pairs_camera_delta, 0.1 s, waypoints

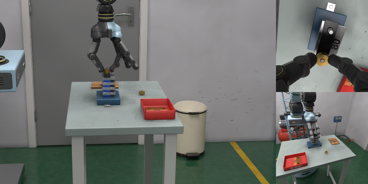R -121 -98 1770, 0 96 27, 95 -8 29, 19, tips 0 -21 176, 30 95 176, 0 21 178, -30 108 170. Camera 533, 1 -96 -27

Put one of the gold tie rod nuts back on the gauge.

position x=+0 y=+0 z=+1 rotation rx=+0.0 ry=+30.0 rz=+8.6 grip=-14 thumb thumb_x=+0 thumb_y=+9 thumb_z=-3 index index_x=+0 index_y=+0 index_z=+0 middle middle_x=+0 middle_y=-16 middle_z=-6 ring ring_x=+0 ring_y=+0 ring_z=+0
